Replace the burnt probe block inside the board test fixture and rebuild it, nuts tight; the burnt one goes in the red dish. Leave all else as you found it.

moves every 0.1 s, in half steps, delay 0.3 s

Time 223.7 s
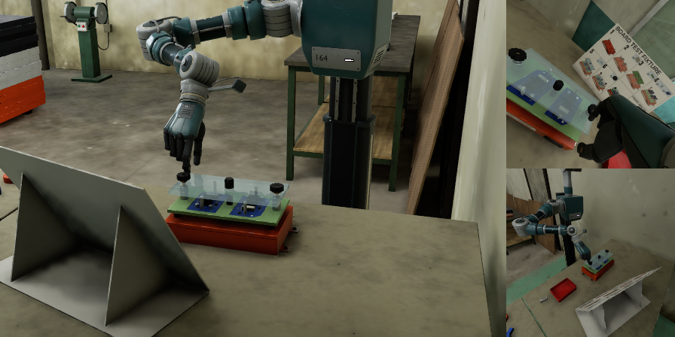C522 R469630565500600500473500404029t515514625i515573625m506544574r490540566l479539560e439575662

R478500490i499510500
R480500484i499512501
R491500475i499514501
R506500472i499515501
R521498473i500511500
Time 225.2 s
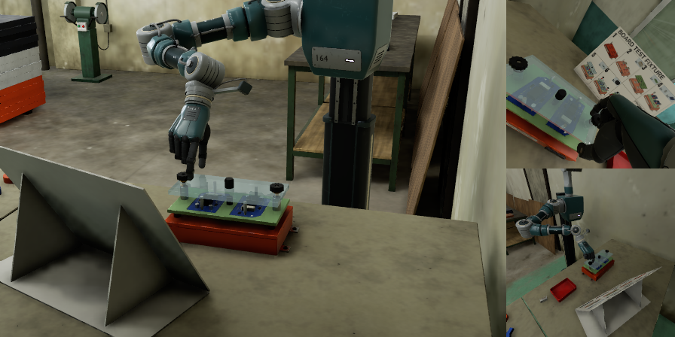C522 R473629560500600500473500404036t515514625i516586625m506544574r490540566l479539560e440577657

R467498501i498500500
R474498491i498503500
R482500483i498506500
R493500477i498508501e501496484
R504500472i498511501
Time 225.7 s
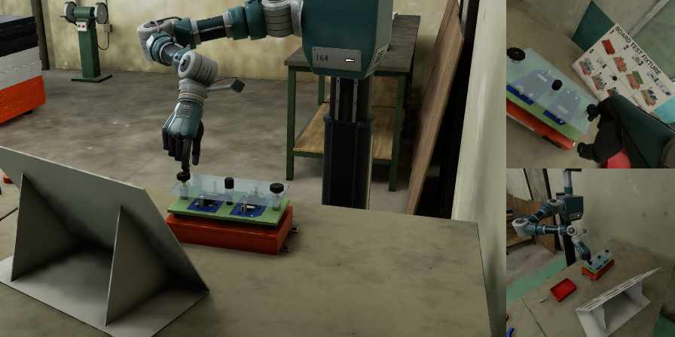C522 R468629565500600500473500404028t515514625i516572625m506544574r490540566l479539560e439576663

R517498474i499513501
R530498477i500513501
R541498483i501509500
R542498495
R533498509i503495500
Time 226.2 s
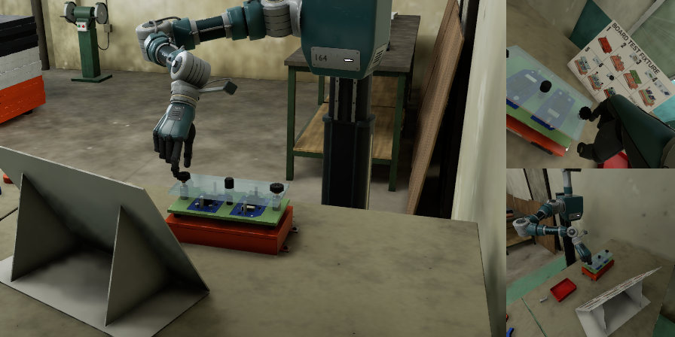C522 R464630561499600501471501404031t515514625i513576625m506544574r490540566l479539560e439575659

R521498520i502494500
R509498523i501494500
R499498523i500493500
R488500521i499493500
R478500521i498493500
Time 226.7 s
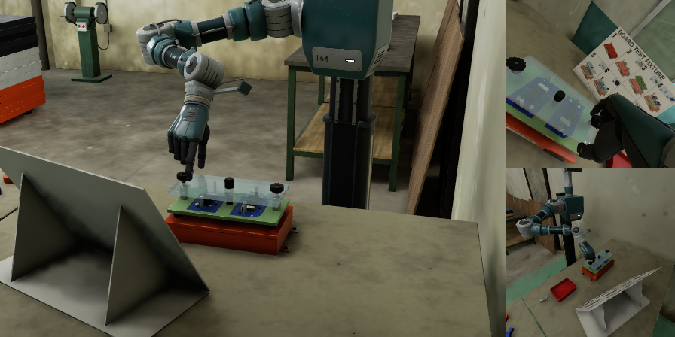C522 R473629559500600500473500404036t515514625i516586625m506544574r490540566l479539560e440577656

R468500515i498494500
R464500503
R473500489i497503500
R482500481i497506500
R495498475i498508500
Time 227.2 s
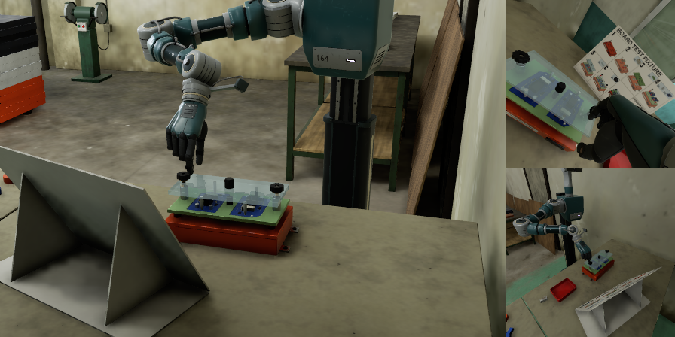C522 R471629564500600500474500404030t515514625i517575625m506544574r490540566l479539560e439576662

R507498474i499509500
R519498473i499510500
R530498477i500510501
R542496485e502500481
R542498497i502499500e501498487
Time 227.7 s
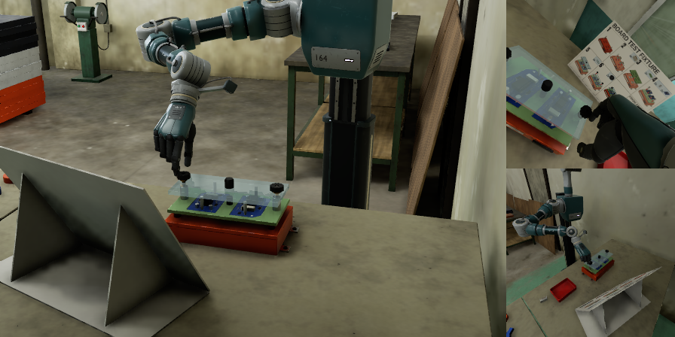C522 R464629562500600501472501404029t515514625i514573625m506544574r490540566l479539560e439576660

R535498509i503494500
R524498517i503492500
R511500524i502491500
R499500525i500493500
R488500521
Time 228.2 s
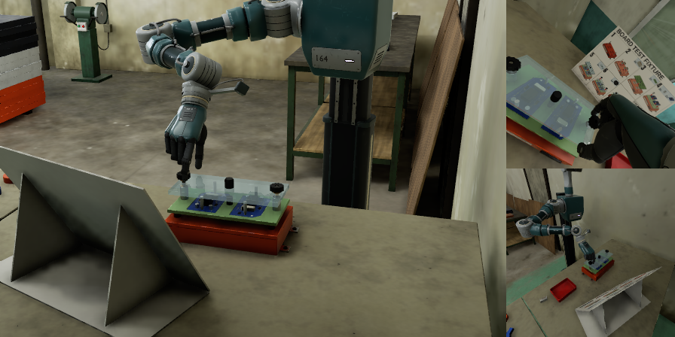C522 R471629558500600500472500404037t515514625i513588625m506544574r490540566l479539560e440576655

R479498517
R473498508
R473500500i499504500
R478500490
R484500483i499507501
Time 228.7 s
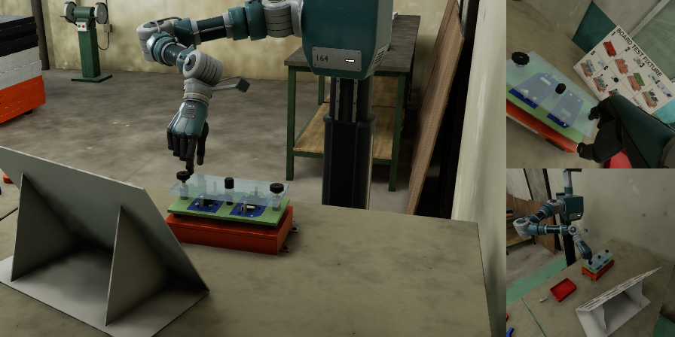C522 R471629564500600500473500404030t515514625i516574625m506544574r490540566l479539560e439576661

R495498475i499509501
R508498470i499509501
R517498464i500508500
R522498459
R515498464i501499500
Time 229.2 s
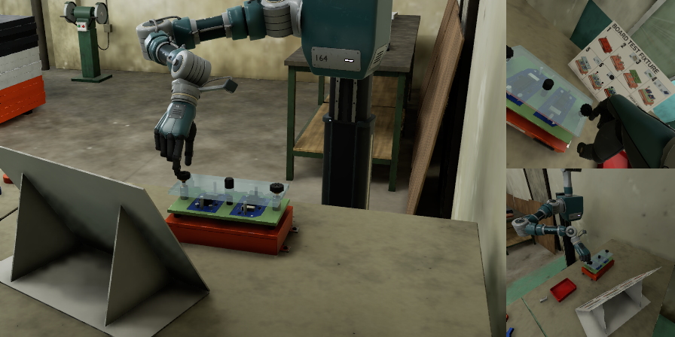C522 R464629562500600501472500404031t515514625i514576625m506544574r490540566l479539560e439575661

R503498477i501497500
R500498490i501496500
hold
Ri500498500
hold
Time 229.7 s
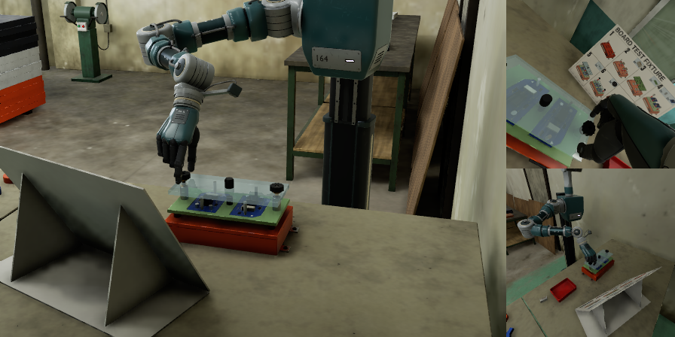C522 R467629554500600501473501404035t515514625i514584625m506544574r490540566l479539560e441577653

Rt500502500i500497500
Rt500505500i500495500
Ri500495500
Rt500505500i500495500
Rt500504500i500495500
Rt500504500i500495500
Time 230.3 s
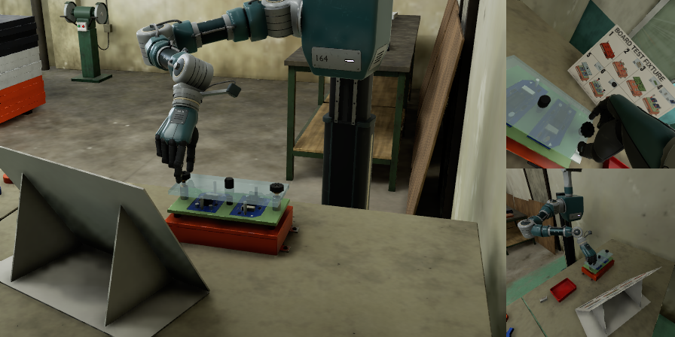C522 R467629553500600500473500404029t515516625i515577625m506544574r490540566l479539560e441577652

Rt500505500i500495500
Rt500505500i500495500
Rt500505500i500495500
Rt499505500i499499500
Rt499503500
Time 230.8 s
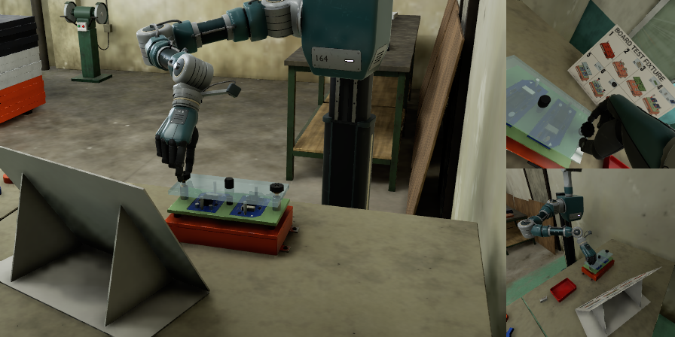C522 R467629553500600500473500404018t516524625i515569626m506544574r490540566l479539560e441577652

Rt500504499i501494499m500500499
Rt501508497i502488497m500500497r500500497l500500498
Rt501511497i502485496l501500497
Rt501512497m500500497r500500497
Rm500500497r500500497l501501497
Rt501513497m500500497r500500497
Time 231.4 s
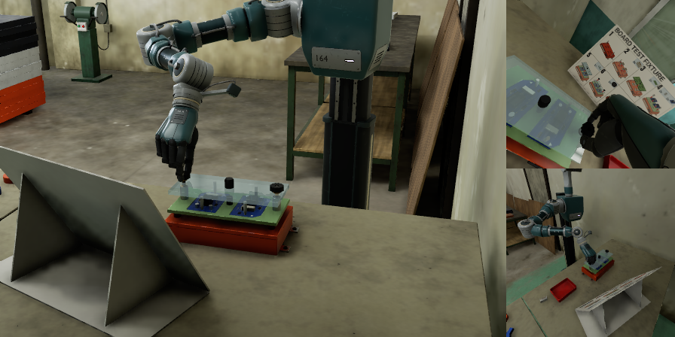C522 R467629553500600500473500404013t515527625i515567626m506544573r490540565l478539559e441577652

Rm500500497r500500497l500500498
Ri502486496m500500497r500501497l500500498
R502498502500498500500m500500497l500500498
R502492502498486500500m500500497r500501497l500501498
R500484502498474500500m500500497l500501498e495484513
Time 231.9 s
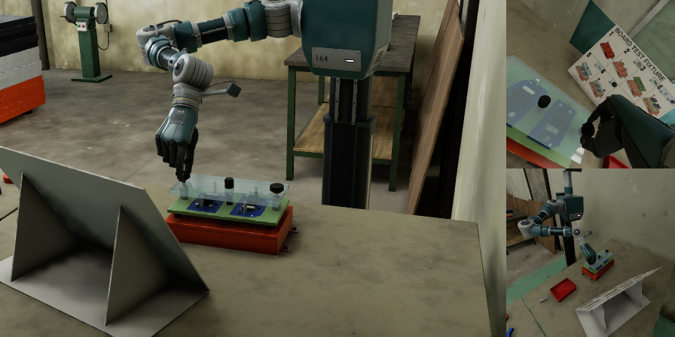C522 R467629553500600500473500404012t515528624i515566625m506544568r490540560l479540555e441577652

R498470502500478500500
R492462502m500501499r500501499l500501499
R463468500500506500500
R429484501500514500500
R406506501500518498500
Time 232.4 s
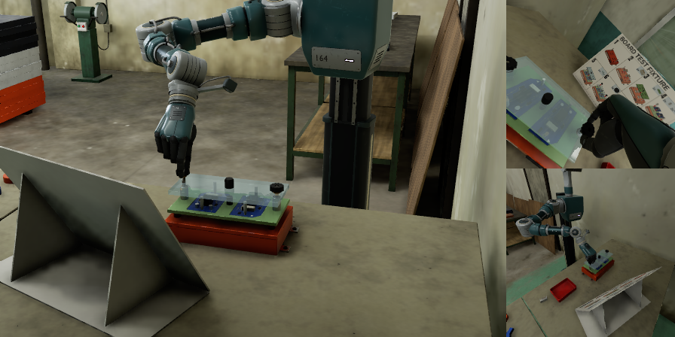C522 R466626553500600500485500401012t515528624i515566625m506544563r490541557l478541552e440574654

R408528501500520500500
R435560502500514500500
R465588501e504526501
R488604501e507532494
R498604500e510536488
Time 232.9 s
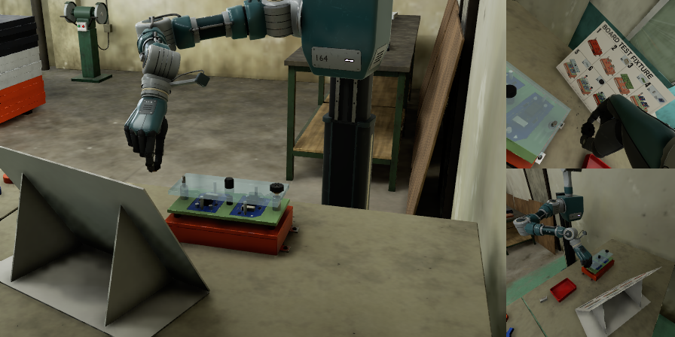C522 R448625553500600500474500403013t515528624i515566625m506545563r490542556l478542551e439573658

R504592501
R504574501
R502552502
R504534501
R502514502
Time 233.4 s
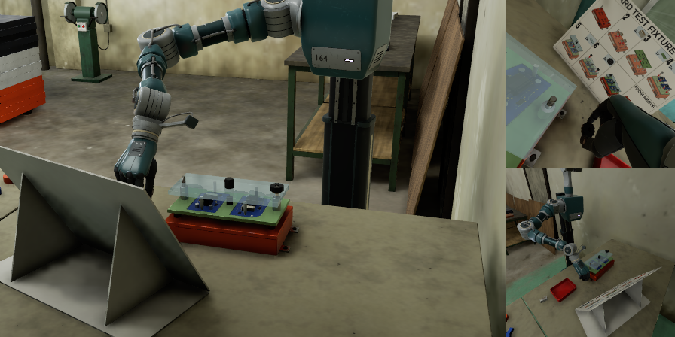C522 R443649553501600500472500404013t515528624i515566625m506545563r490542556l478542551e441581656

R502504502
hold
hold
Rt501510498i501490498r500501500
Rt500503499i500497499
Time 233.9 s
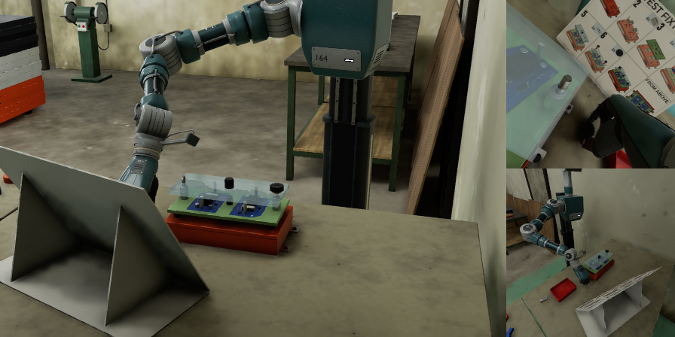C522 R443657553501600500472500404013t515528624i515566625m506545563r490542556l478542551e443585655

Rt500499500i500501500r500499500
Rt500499500i500501500r500499500
Rt500498500i500501500
Rt500498500i500502500
Rt500494500i500505500m500500502r500500501l500499501
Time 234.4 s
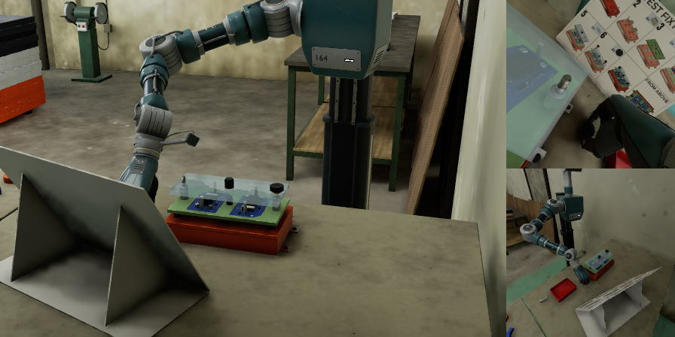C522 R443657553501600500472500404015t515526625i515567625m506545563r490542556l478542551e443585655

Rt500490500i500510500m500499505r500498503l500500503
Rt500491500i500509500m500500506r500499506l500499504
Rm500500506l501497504
Rm500500505r500500503l501498504
Rm500499504r500500502l501499504
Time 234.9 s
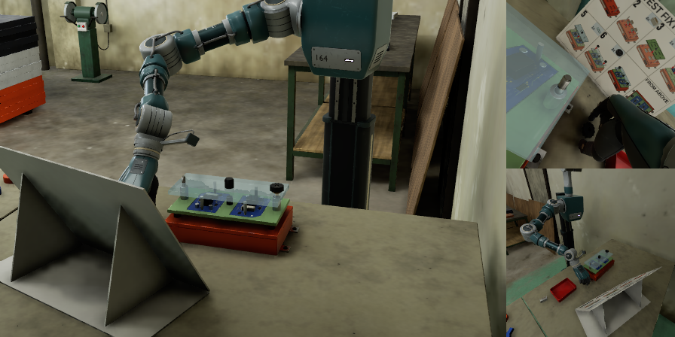C522 R443657553501600500472500404027t515518625i515576626m506544567r491540559l478541553e443585655

Rr500500502
Rr500500502
Rm500500501r499500502
R502496502
R502494502r500500501
R504480501
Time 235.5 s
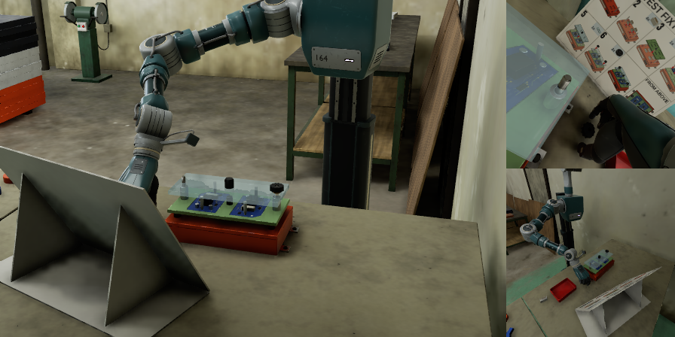C522 R443657553501600500472500404032t515514625i515579626m506543574r491540565l479539559e443585655

R504462501
R502436500
R502414500
R504396501e489460506
R508392500e489454506
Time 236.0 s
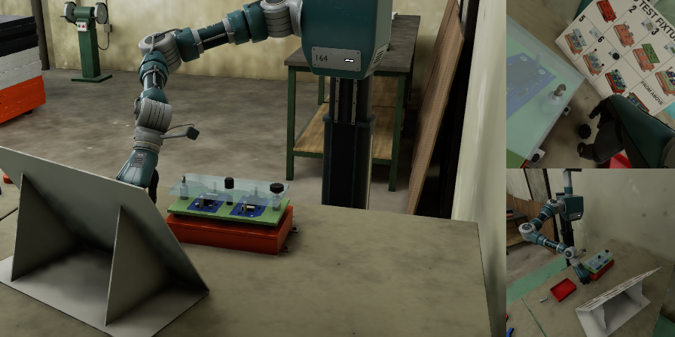C522 R443652553500600500472500404032t515514625i515579626m506543574r490540566l479539559e442584656

R526394497
R549408492
R579438485
R600470479
R612492478
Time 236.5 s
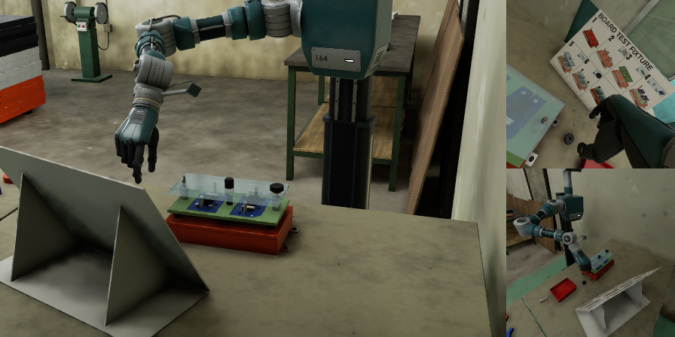C522 R446626552500600500472500404032t515514625i515579626m506543574r490540566l479539559e439574658

R612498478e516506441
R612500478500500502500e519504437
R614498478
R614498478
R614500480
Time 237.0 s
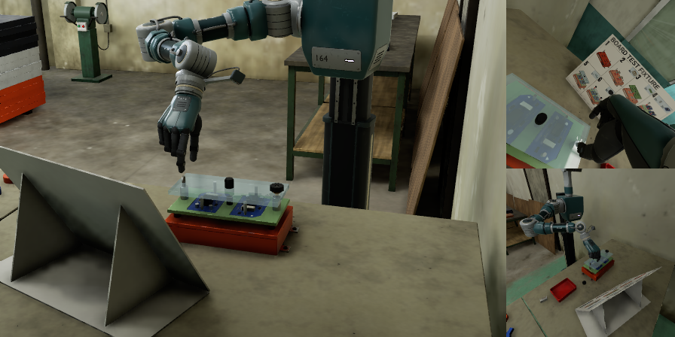C522 R472621547500600500472500404032t515514625i515579626m506543574r490540566l479539559e442573647

R612500480
R612500480e544508427
R606500482e548504428
R594500482e548506437
R565512488e533508460
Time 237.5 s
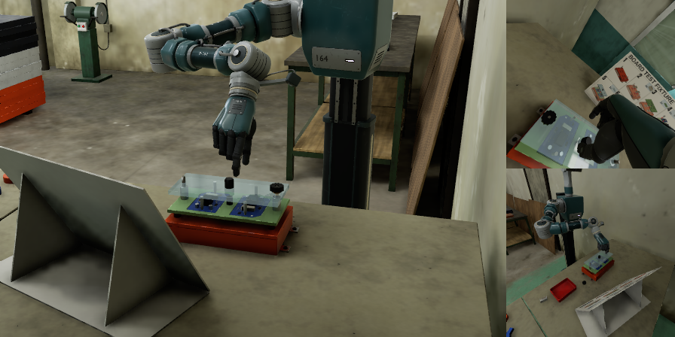C522 R500621542500600500472500404032t515514625i515579626m506543574r490540566l479539559e450576628

R536520495e519512482
R512516499498500500500
hold
hold
hold
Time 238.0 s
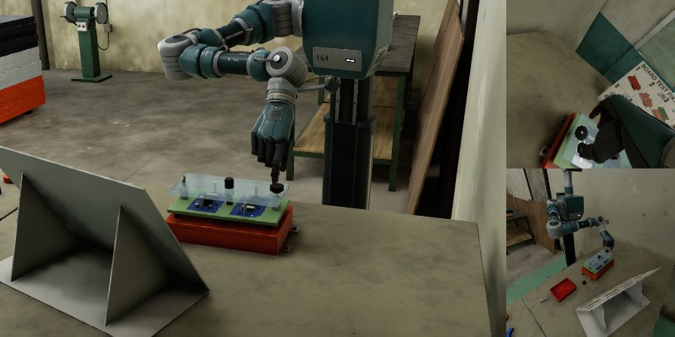C522 R517624538499600501472500404032t515514625i515579626m506543574r490540566l479539559e460578615

hold
R500516502
R498530502
R499534504502500500500
R504526507
R522516518
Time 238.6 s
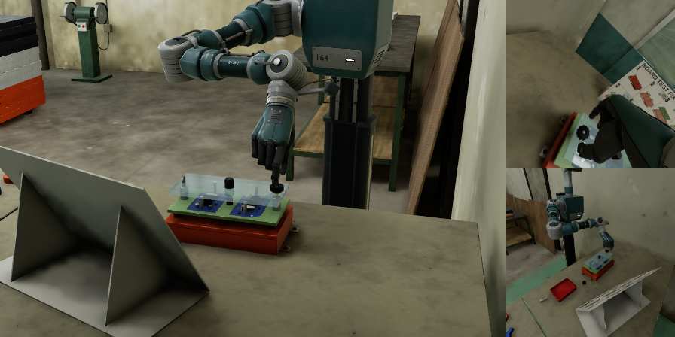C522 R517625538499600500472499404032t515514625i515579626m506543574r490540566l479539559e460579615

R539506529
R535498531
R519498531
R504498530i500497500e488496511
R498500527500500500500
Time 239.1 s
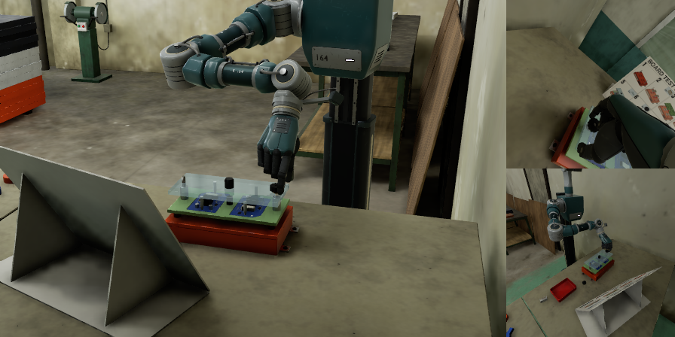C522 R521631542500600500472500404033t515514625i515582626m506543574r490540566l479539559e461583615

R487500525i499494499
R478500521i498494499
R468500511
R465500501i497501500
R469502490i498505500
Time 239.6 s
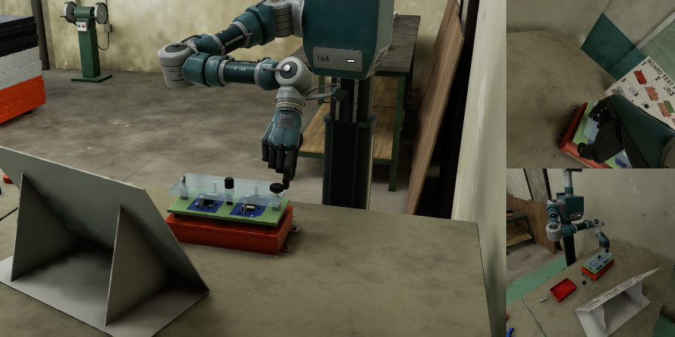C522 R522630549500600500474500404032t515514625i517578625m506543574r490540566l479539559e459583618

R480502482i498507501
R493500477i498509501
R504500472i499511501
R517500474i500512501
R530498477i500511501
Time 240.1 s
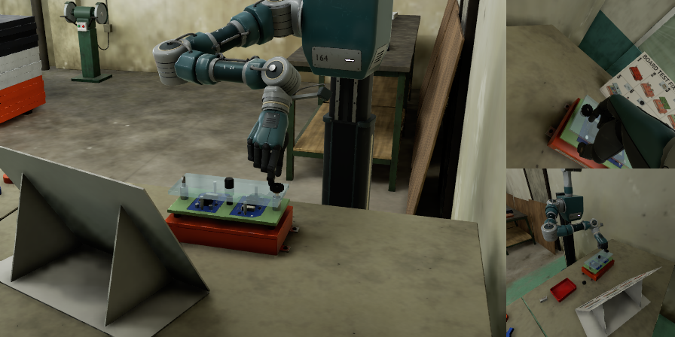C522 R515630549500600500472500404028t515514625i514571624m506543574r490540566l479539559e456583622

R538498488i501505500
R536496498i502499500
R529498512i503495500e506496491
R522498518i502493500
R509498523i501492500
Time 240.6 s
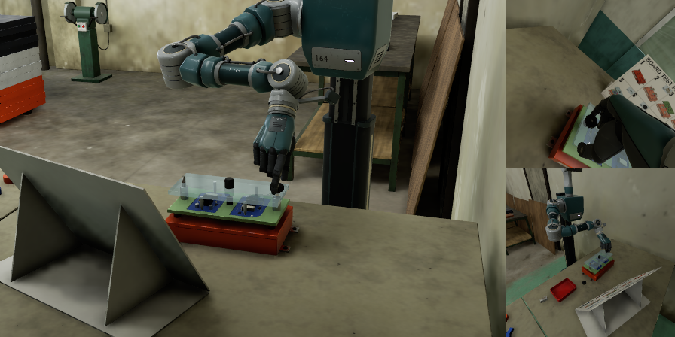C522 R519631543500600500472500404037t515514625i513589625m506543574r490540566l479539559e459583617

R501500524i501490500
R489500525i500489500
R478500521i499490500
R468500511i498494499
R467500501
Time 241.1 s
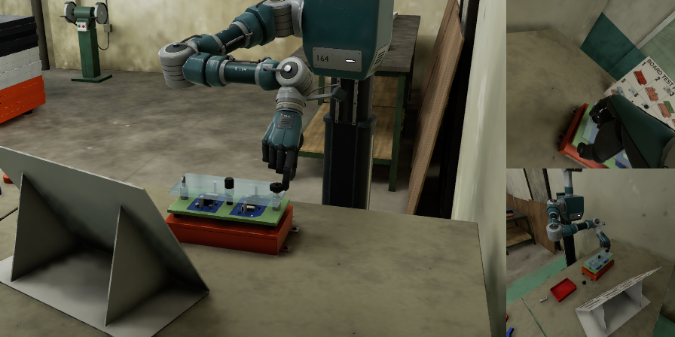C522 R523630548500600500473500404034t515514625i517582626m506543574r490540566l479539559e460583617

R471500490i497504500
R480500482i497507501
R491500475i497509501
R502500473i498512501
R517500474i499513501
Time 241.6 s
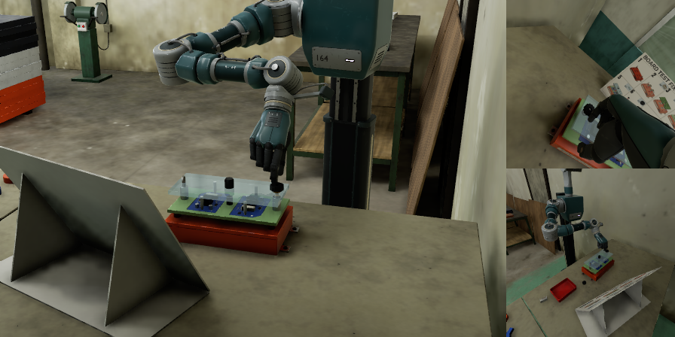C522 R516630550500600500473500404027t515514625i516570624m506543574r490540566l479539559e456583622

R530500477i500513501
R540498485i501508500
R538498498
R529496512i502496501e507500492
R520498518i502494501e502498498
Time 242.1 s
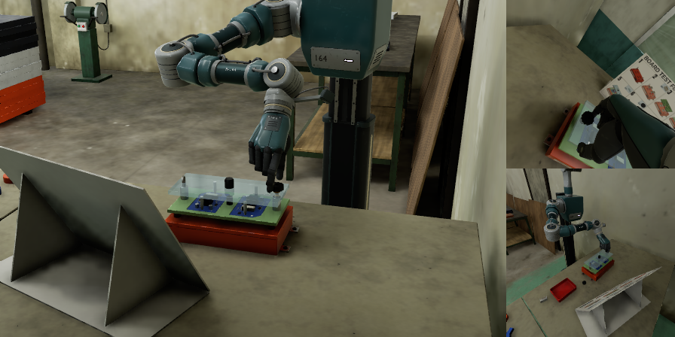C522 R516630544500600500471500404035t515514625i512585625m506543574r490540566l479539559e458583619

R508498521i501492500e495498505
R501500524i501490500e488500513
R489500525i500489500
R480500521i499490499
R480502512i498492499
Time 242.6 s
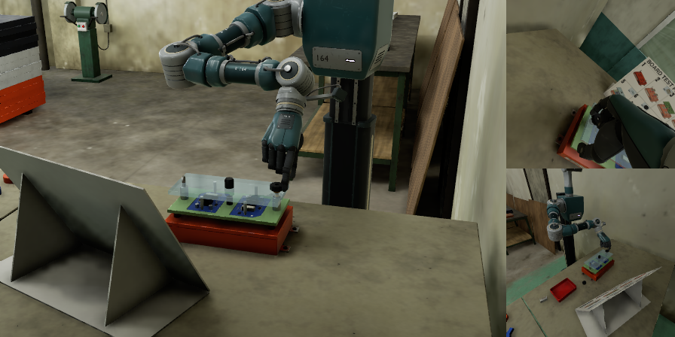C522 R523630546500600500473500404036t515514625i516588626m506543574r490540566l479539559e460583616

hold
Ri497502500
Ri497504500
R498500498i497506501
R485500499i498507501
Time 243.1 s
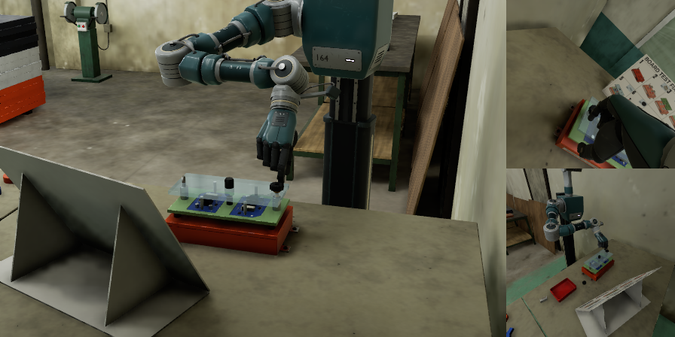C522 R520630550500600500473500404028t515514625i517572625m506543574r490540566l479539559e457583620

R475500497i498508501
R473500489i498510500
R479500480i498511500
R490500473i499513500
R504500471i499514501
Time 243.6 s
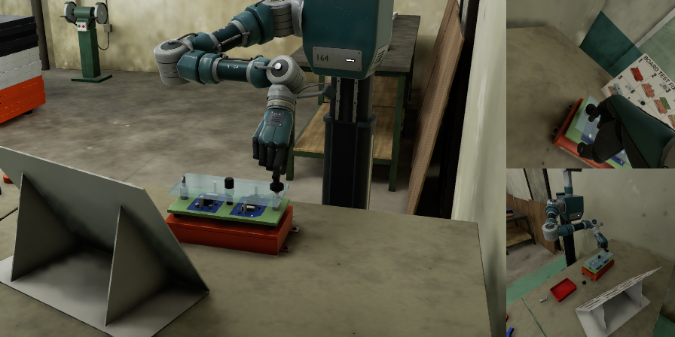C522 R517630550500600500473500404029t515514625i515572625m506543574r490540566l479539559e456583621

R519500473i500511500
R529498482
R531496491i502501500
R531496500i503496501
R526498509i502494501e508500490
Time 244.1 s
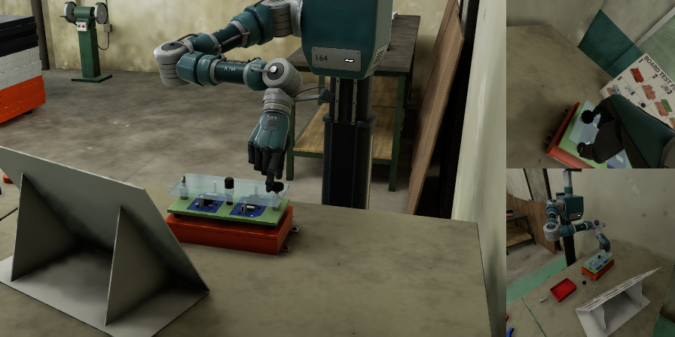C522 R516630544500600501472500404036t515514625i512587625m506543574r490540566l479539559e457582620

R522500516i502491500e503498495
R511500522i501491500
R501500526i500490500
R489500525i499490500
R478500521i499491499
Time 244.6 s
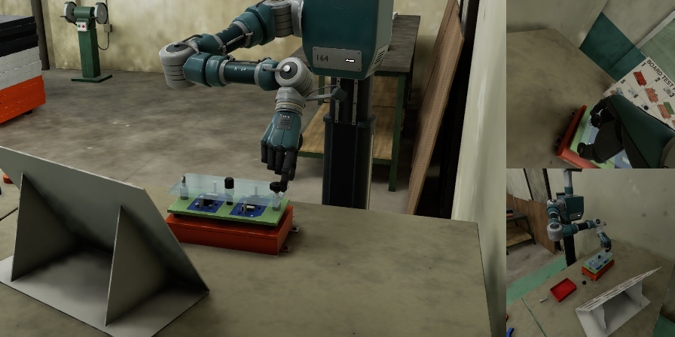C522 R522630545500600500473500404036t515514625i516586625m506543574r490540566l479539559e460583616

R468500511i498495499
R467500501
R471500490i498504500
R480502482i498507501
R491502477i498510501
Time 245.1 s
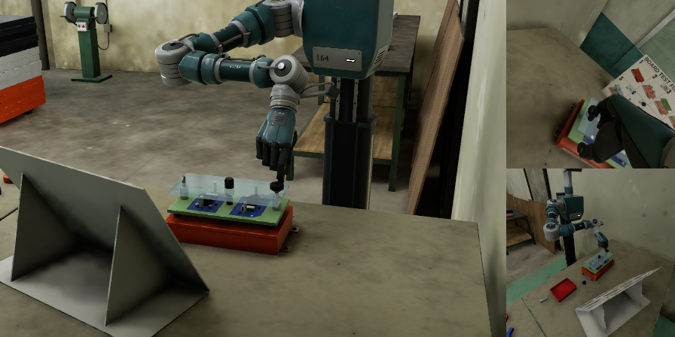C522 R519629550500600500473500404028t515514625i517571625m506543574r490540566l479539559e457583620

R500500473i498513501
R515500472i499516501
R528500476i499517501
R542498485i500512501e517496476
R540498498i502502500
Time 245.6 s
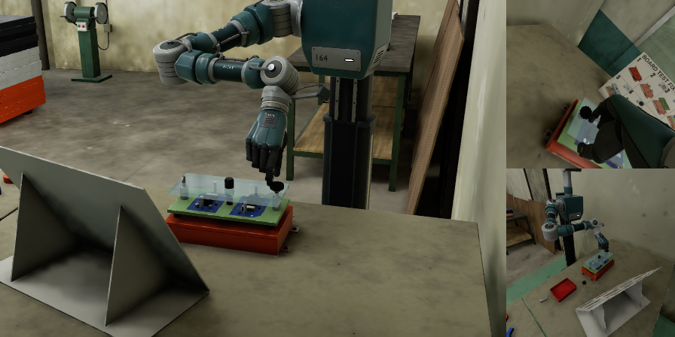C522 R514630547499600500472500404028t515514625i514571624m506543574r490540566l479539559e456582621

R529496510i502497501
R518500519i501494500
R507500523i501492500
R499500525i501491500
R488500523i500490500
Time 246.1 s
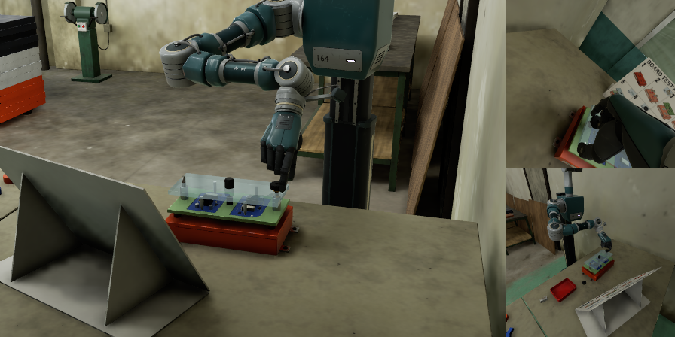C522 R522630544500600500473500404036t515514625i514588625m506543574r490540566l479539559e460582615

R478500521i499490500
R468502513i498493499
R466500503
R471500490i497503500
R479500480i497506501
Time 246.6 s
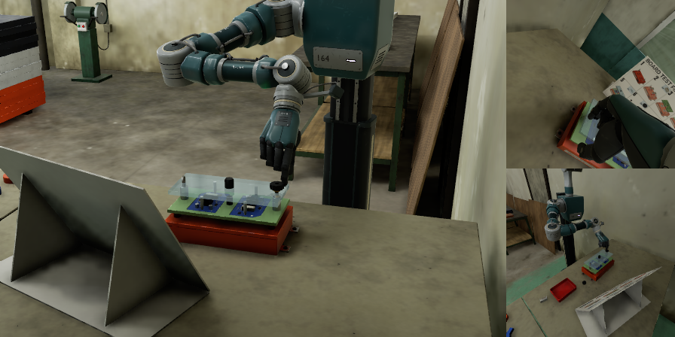C522 R521629550500600500474500404029t515514625i517574625m506543574r490540566l479539559e458583619

R491500475i497509501
R502500473i498512501
R517500474i499514501
R530498477i499513500
R540498487i501508500e516498478
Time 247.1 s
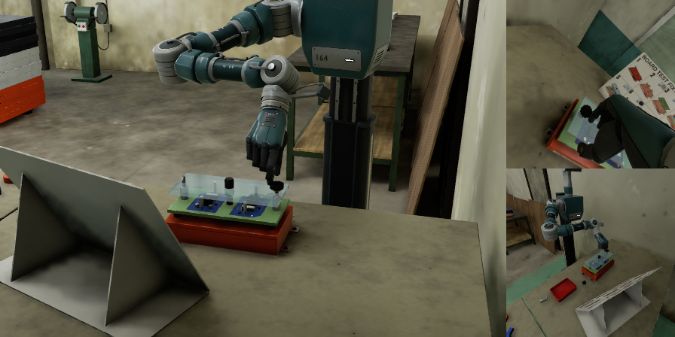C522 R514629547500600500472500404027t515514625i514570625m506543574r490540566l479539559e456582622

R538498498i502500500e513496483
R531496510i503496500
R520498518i501495500
R509500523i501494500
R499500523i500494500
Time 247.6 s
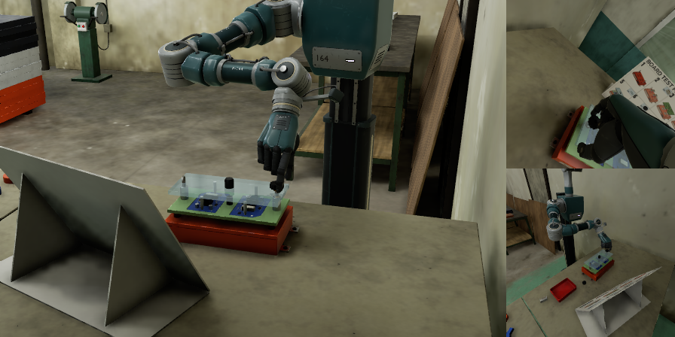C522 R520630543500600500472500404036t515514625i514587625m506543574r490540566l479539559e460582616

R486500521i499495500
R477500517i498498500
R471500508
R469500500i498505501
R475500489i498507501
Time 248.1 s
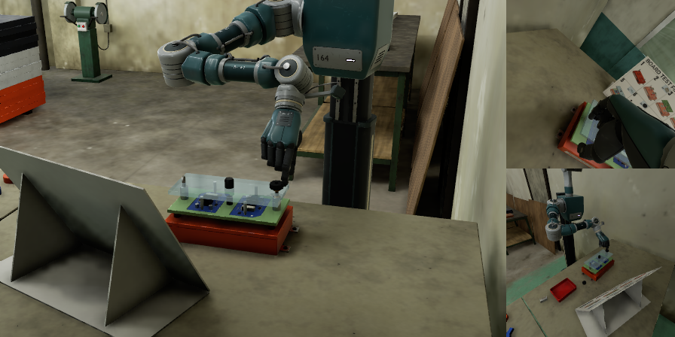C522 R522629549500600500473500404030t515514625i516576625m506543574r490540566l479539559e459583618

R482500481i499509501
R495500475i499510500
R504498471i500509500
R515498464
R518496461i502501500
